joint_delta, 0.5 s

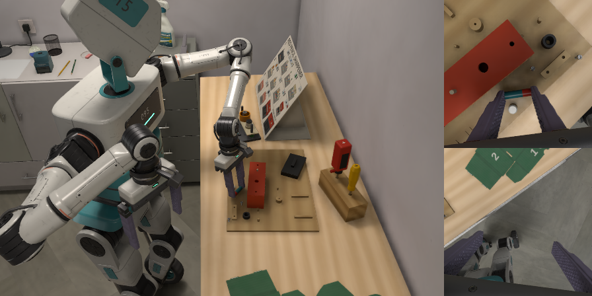R joints 125 69 -91 119 -62 111 -104, 330 -310 301, 0 0 -100, -36 -93 0, 128. L joints 100 35 -117 121 -102 64 71, 393 118 34, 14 -4 -99, -30 -95 0, 48. Torso joints 394. Base. Camera 722 -875 1094, -27 72 -64, 94 34 -3

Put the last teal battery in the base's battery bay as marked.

R499501500501499499499500 L559672475588538521311490 B500500500
